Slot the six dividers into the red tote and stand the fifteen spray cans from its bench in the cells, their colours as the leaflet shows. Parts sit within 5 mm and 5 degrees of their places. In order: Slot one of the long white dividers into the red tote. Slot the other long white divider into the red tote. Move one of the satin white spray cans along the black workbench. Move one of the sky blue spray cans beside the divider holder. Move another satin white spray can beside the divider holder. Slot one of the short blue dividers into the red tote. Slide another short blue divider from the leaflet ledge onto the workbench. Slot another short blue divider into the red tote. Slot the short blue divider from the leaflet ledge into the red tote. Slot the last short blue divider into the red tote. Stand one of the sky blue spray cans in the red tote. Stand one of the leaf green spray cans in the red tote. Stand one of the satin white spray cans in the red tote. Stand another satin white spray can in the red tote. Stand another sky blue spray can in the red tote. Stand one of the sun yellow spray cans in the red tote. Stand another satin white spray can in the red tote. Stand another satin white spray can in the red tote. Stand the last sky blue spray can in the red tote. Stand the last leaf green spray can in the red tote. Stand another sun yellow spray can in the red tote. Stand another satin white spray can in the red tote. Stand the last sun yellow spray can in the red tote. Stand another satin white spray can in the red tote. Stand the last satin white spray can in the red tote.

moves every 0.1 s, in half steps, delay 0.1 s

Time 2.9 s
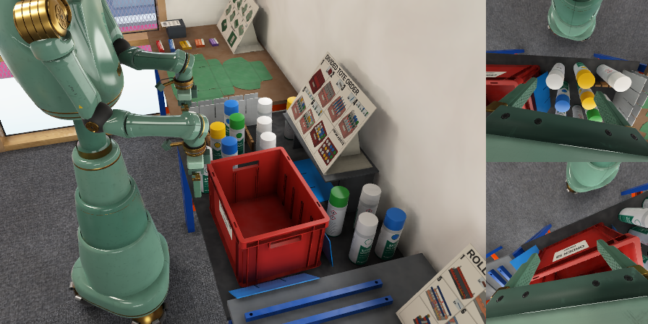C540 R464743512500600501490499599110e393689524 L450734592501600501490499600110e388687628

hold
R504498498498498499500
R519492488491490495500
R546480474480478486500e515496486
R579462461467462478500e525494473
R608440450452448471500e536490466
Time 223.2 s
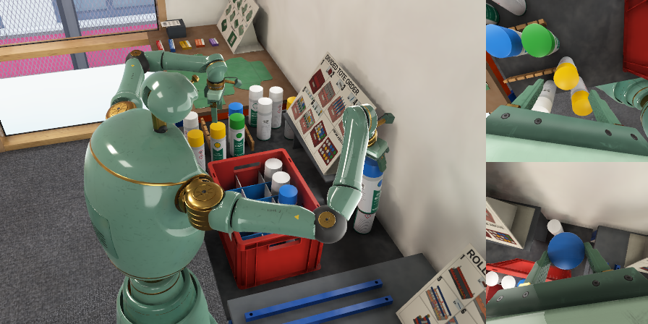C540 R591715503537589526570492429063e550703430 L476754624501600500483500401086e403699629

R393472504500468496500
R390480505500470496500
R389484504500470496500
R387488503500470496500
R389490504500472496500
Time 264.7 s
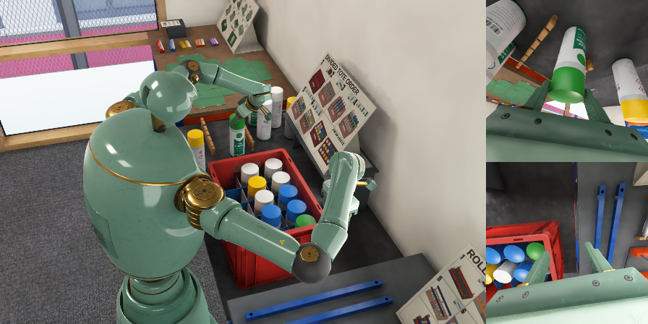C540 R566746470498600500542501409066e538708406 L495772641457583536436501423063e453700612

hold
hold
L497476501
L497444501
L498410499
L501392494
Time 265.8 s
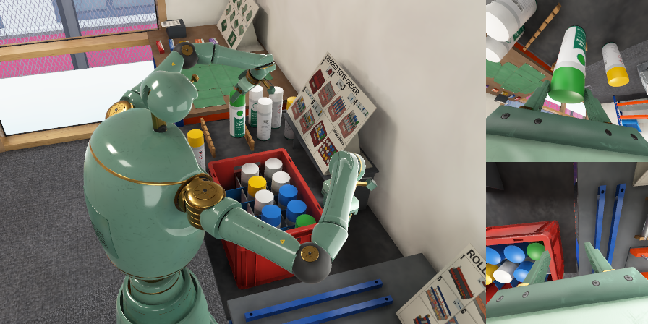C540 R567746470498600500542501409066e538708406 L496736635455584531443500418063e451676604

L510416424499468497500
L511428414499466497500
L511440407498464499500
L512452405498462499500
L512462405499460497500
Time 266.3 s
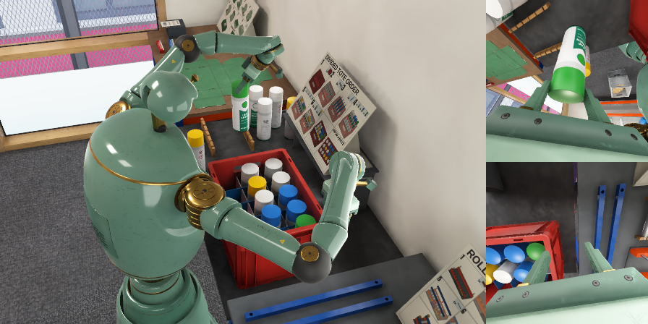C540 R567746470498600500542501409066e538708406 L498718616450585517467499406063e455668594

L512470405499460497500
L512476405498462499500
L515482404498462499500
L515486404497462498500
L514490406497460498500
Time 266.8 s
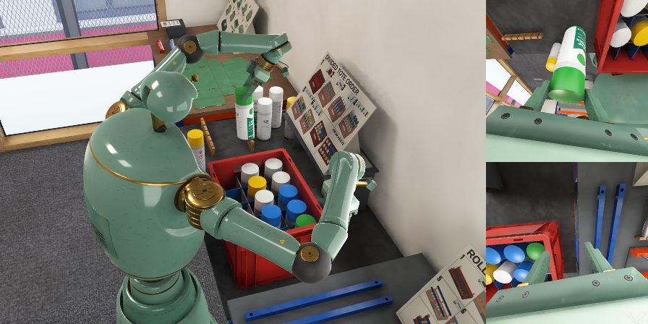C540 R567746470498600500542501409066e538708406 L502711591449586497502498400063e458665586

L512494405497460498500e503514511
L513496403497462498500e505518512
L515496404497462498500e508524514
L515496404497460498500e510526515
L514496406497460498500
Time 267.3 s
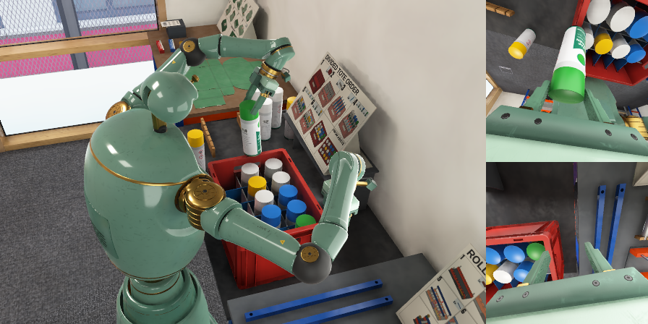C540 R567746470498600500542501409066e538708406 L506710566456587479537496407063e459669589

L514496406496460500500
L516496407496460500500
L517496405497462498500
L517496405497462498500
L516494407494460499500
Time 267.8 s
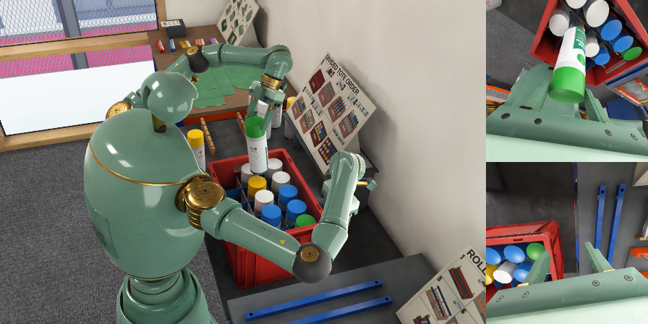C540 R567746470498600500542501409066e538708406 L511710538471588462569492428063e464677590

L516494407494460499500
L516496407497462498500
L516496410497462498500
L516496410497462498500
L516494410497462498500
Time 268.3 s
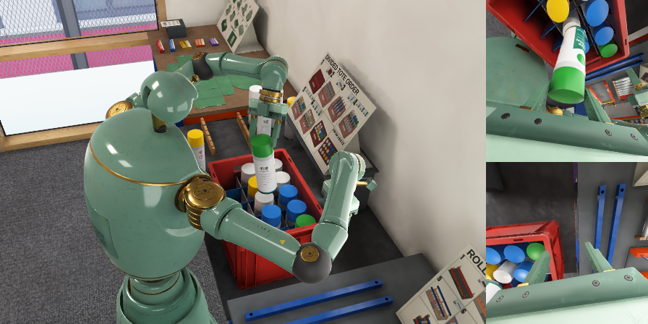C540 R567746470498600500542501409066e538708406 L516710514488587451590488458063e469681584

L519494409497460498500
L518494411497460498500
L517494412497462498500
L514494418497466498500
L512496437497474498500
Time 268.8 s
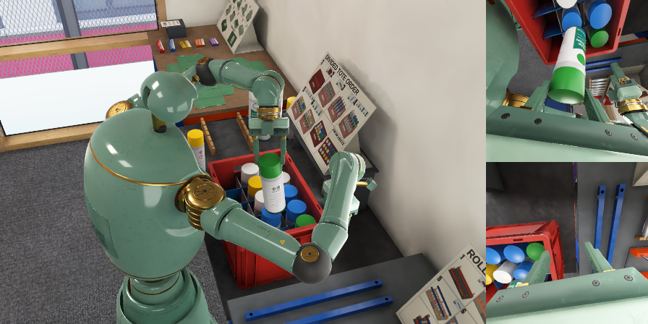C540 R567746470498600500542501409066e538708406 L521709490508586449599486492063e473679572

L508496458497482498500
L505498480498490499500
hold
hold
hold
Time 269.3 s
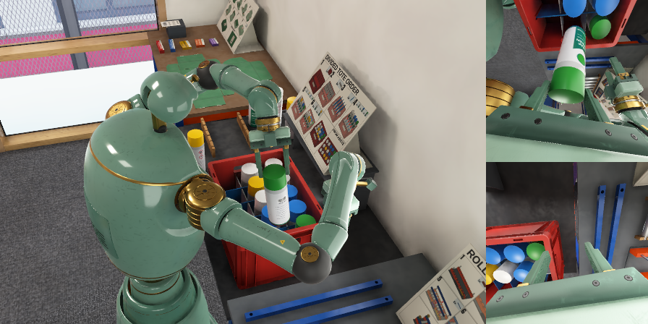C540 R567746470498600500542501409066e538708406 L523710482514585449599486503063e474678568

hold
hold
L497498501
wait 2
L497496501
hold
L497500501499500497500
L499514497
L500534496499498497500
L499550497
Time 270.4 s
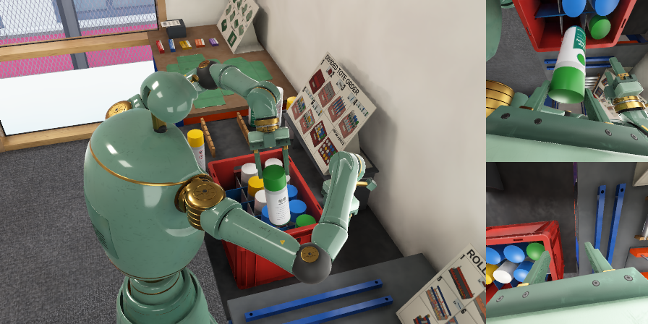C540 R567746470498600500542501409066e538708406 L523711482515585449599485503063e474679569

L497558501
L497562501
L497564501
L497560501e511538504
L501556503501500503500
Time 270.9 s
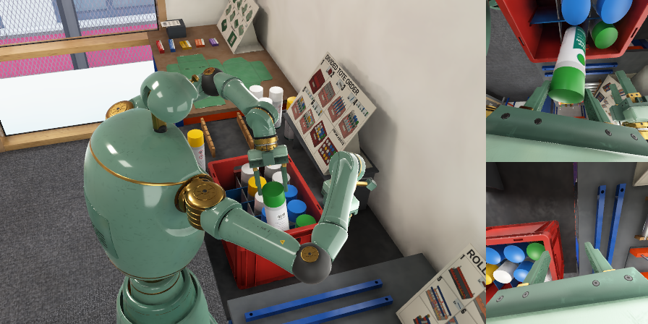C540 R567746470498600500542501409066e538708406 L523729482516584449599484504063e477690572

L515562506497500510500
L527574509494500518500
L529580510493500519500
L524582510495500516500
L513584505
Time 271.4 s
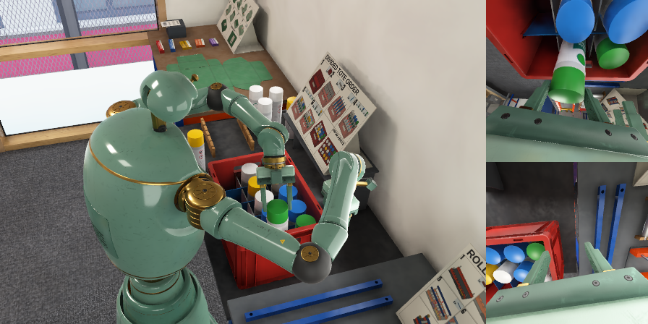C540 R567747470498600500542501409066e538708406 L528747484506584446600496504063e480702570

L503582502
L497562501
L497540501
L497526501
L497518501
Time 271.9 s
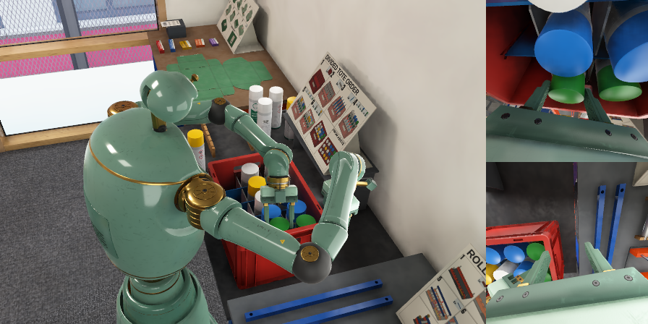C540 R567746470498600500542501409066e538708406 L530767484503583445600499504063e481715569

L497508501
hold
hold
L500500500
hold
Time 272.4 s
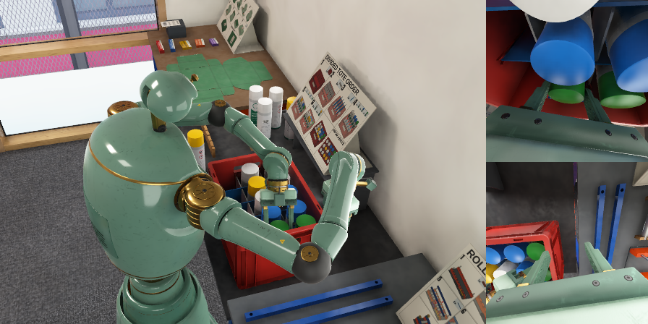C540 R567746470498600500542501409066e538708406 L529769484503583445600499504063e481715569

L497496501
hold
hold
L500498500
L500500500500500500510
L498498499500500500503
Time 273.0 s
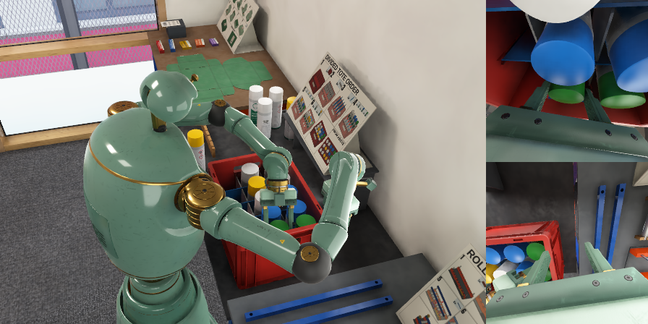C540 R567746470498600500542501409066e538708406 L529769484503584445600499504066e481715569

hold
L500500500
L500498500
L498480499
L498456499
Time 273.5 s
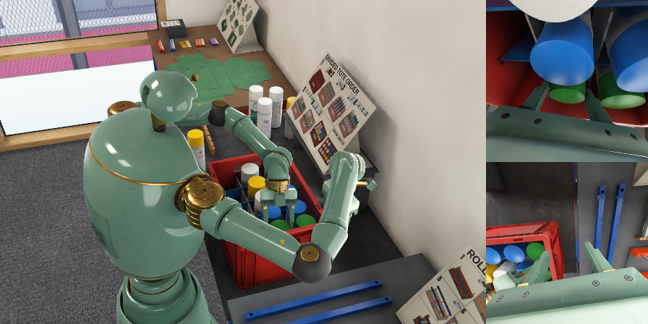C540 R567747470498600500542501409066e538708406 L529769484503584445600499504066e481714569

L495438504
L489430514503502499503
L473450542505508499500
L454480573508512498500
L444496590511514497500
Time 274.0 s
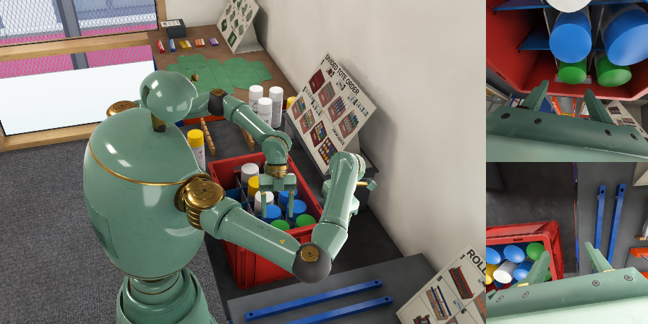C540 R567746470498600500542501409066e538708406 L525755490502585447600498501069e478705578

L442500594514516496500
L442502594514516496500
L442502594513516498504
L441502593513516498500
L441502593513516498500
